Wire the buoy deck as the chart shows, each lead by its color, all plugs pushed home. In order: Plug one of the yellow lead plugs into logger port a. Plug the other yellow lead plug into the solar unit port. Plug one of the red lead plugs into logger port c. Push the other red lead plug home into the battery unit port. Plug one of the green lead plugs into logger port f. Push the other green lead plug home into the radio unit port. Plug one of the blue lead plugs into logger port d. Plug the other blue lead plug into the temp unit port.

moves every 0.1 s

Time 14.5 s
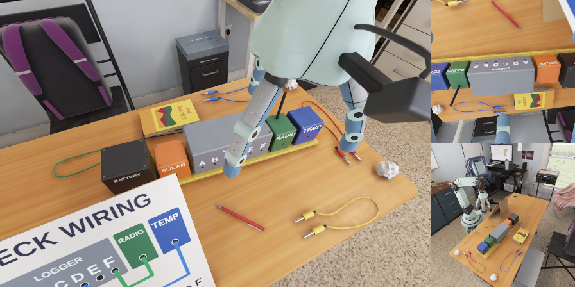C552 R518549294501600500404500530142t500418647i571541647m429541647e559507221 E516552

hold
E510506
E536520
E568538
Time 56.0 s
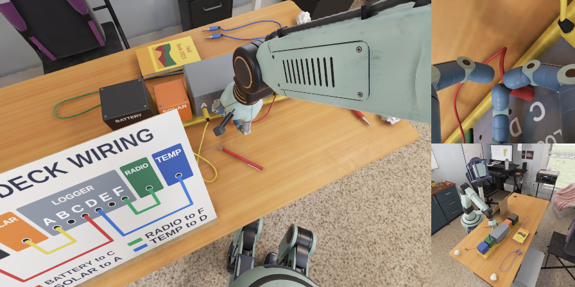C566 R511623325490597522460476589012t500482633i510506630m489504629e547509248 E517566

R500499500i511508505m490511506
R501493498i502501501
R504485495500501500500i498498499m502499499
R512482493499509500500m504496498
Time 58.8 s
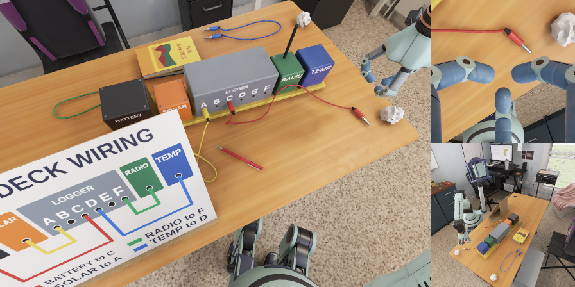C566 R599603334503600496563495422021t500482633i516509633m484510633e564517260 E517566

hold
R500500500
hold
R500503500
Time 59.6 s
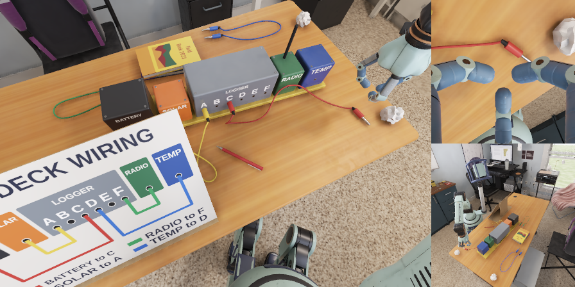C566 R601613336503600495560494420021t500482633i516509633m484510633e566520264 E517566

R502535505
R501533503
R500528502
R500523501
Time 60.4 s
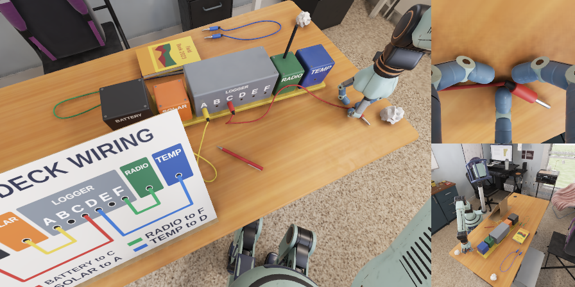C566 R602633337503600495559494419021t500482633i516509633m484510633e569527271 E517566

hold
hold
Ri494496502m507496502
Ri492495502m508495502
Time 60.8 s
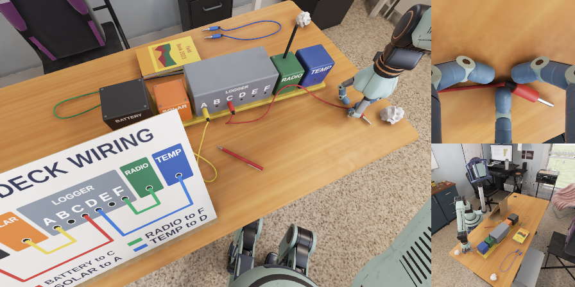C566 R602633337503600495559494419019t500482633i515509634m485509634e569527271 E517566

Ri486492489m514492489
Ri486492488m514492488
Ri486493488m514493488
Ri485496488m515497488
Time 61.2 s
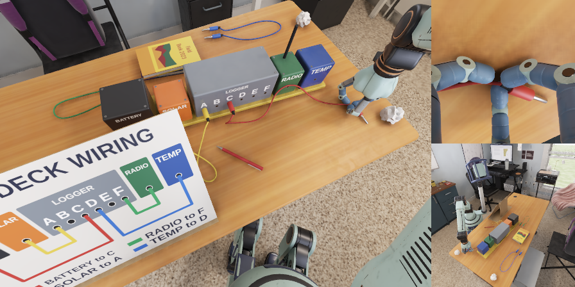C566 R602633337503600495559494419008t500482633i508501629m491500630e569527271 E517566

Ri484499488m516500488
hold
Ri485500489
hold
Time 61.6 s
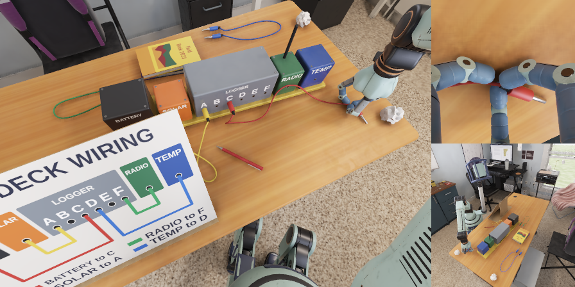C566 R602633337503600495559494419008t500482632i508501628m491500629e569527271 E517566

hold
R500492500500499500500
R499483499500496500500
R495476497500489500500
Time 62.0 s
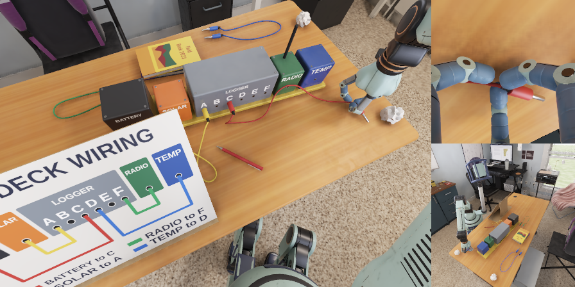C566 R601629337503600495561494421008t500482632i508501628m491500629e568525270 E517566

R490473495500481500500
R486470493500473500500
R483468492500469500500
R481467491500467500500
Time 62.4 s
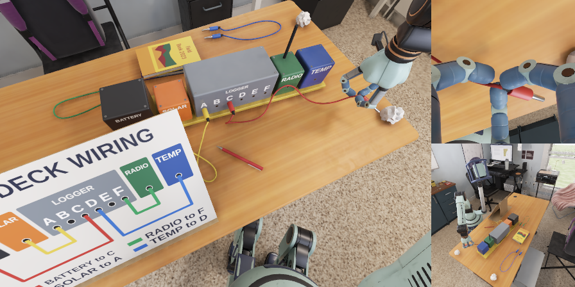C566 R596617335505600497585494448008t500482633i508501628m491500629e563518262 E517566

R481467491500466500500
R481467490499466500500
R480468490499467500500
R480469491500467501500
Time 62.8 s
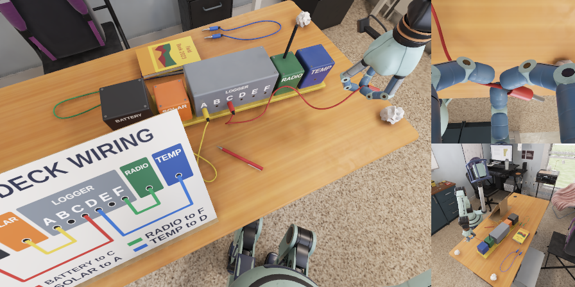C566 R587602331506600500600494497008t500482633i508501628m491500629e558512252 E517566

R479469491500466501500
R479469490499466500500
R479469490499466500500
R478469490500466500500
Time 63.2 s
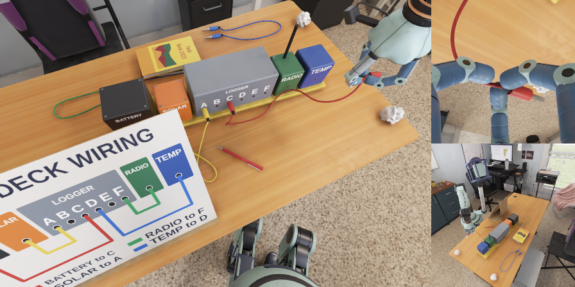C566 R579590327506600502591494541008t500482633i508501628m491500629e554507242 E517566

R477469489500466500500
R476469489499466501500
R475469489499466501500
R472470489500466500500
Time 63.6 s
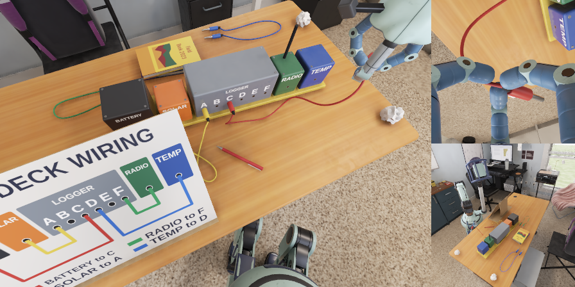C566 R567575322503600505554494584008t500482633i508501628m491500629e552505233 E517566

R468469488500466500500
R464470487499468501500
R459472486499471501500
R453479486500478501500
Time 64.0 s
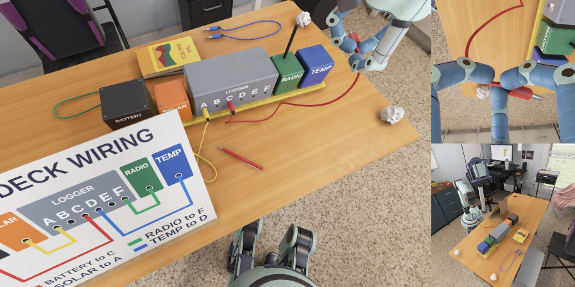C566 R551562317501600506508494600008t500482632i508501628m491500629e553503226 E517566

R449489487500487501500
R448504492499494501500
R448517497
R449525501499499502500
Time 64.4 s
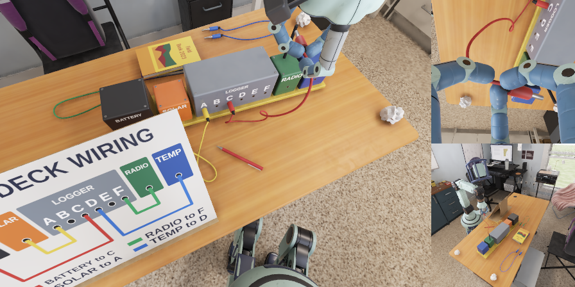C566 R529562313500600506495494600008t500482632i508501628m491500629e555504227 E517566

R451528503500498502500
R452531505500498501500
R453533505499498501500
R453534505499497501500
